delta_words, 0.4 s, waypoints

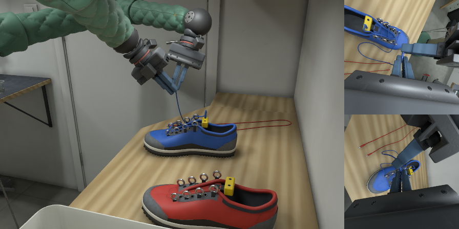R -4 280 876, 65 76 5, 75 -63 -21, 4. L 7 278 907, -34 88 -32, -94 -34 7, 6. Base. Camera 467, 0 38 92, 100 1 0

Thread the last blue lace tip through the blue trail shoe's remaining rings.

R down 1 tipaway 0 open 15 L right 0 tipaway 0 close 5
